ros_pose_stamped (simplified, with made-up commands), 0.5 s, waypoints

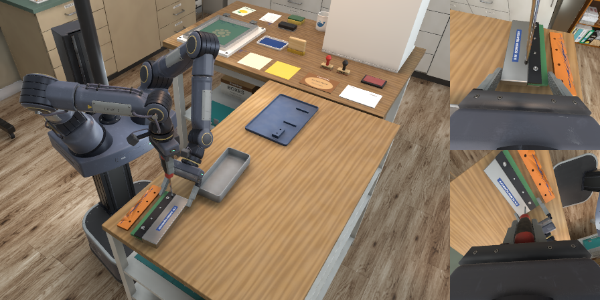R 509 -100 189, 0 2 -100, -98 19 0, 29. L 503 -81 24, 26 -78 -58, -95 -32 0, 96. Camera 1221 -571 996, -53 53 -66, 71 71 1
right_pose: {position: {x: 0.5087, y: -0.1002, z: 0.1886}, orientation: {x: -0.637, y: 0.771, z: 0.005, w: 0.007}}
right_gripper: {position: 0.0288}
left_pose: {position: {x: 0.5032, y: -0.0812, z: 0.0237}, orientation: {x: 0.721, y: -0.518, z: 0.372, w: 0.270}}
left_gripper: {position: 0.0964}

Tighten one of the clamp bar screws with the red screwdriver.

right_pose: {position: {x: 0.5155, y: -0.0949, z: 0.1881}, orientation: {x: -0.956, y: 0.293, z: -0.001, w: 0.008}}
right_gripper: {position: 0.0003}
left_pose: {position: {x: 0.5033, y: -0.0813, z: 0.0237}, orientation: {x: 0.721, y: -0.518, z: 0.372, w: 0.270}}
left_gripper: {position: 0.0873}
